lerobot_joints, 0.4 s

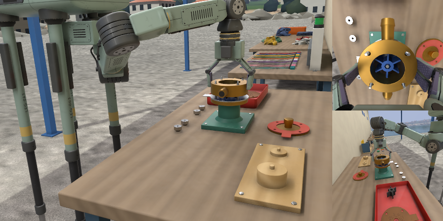R joints 58 111 -75 109 -66 97 -35, 663 12 125, 0 0 -100, 100 0 0, 116. Torso joints 581. Base. Camera 900 -967 350, -41 86 -29, 91 42 -5
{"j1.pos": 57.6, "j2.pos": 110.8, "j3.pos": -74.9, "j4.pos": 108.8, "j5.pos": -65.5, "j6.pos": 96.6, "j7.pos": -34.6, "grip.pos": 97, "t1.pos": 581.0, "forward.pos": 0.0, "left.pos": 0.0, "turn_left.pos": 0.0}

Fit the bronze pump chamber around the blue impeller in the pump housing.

{"j1.pos": 57.7, "j2.pos": 110.3, "j3.pos": -75.3, "j4.pos": 109.5, "j5.pos": -66.1, "j6.pos": 96.1, "j7.pos": -34.3, "grip.pos": 83, "t1.pos": 581.5, "forward.pos": 0.2, "left.pos": 0.0, "turn_left.pos": 0.0}
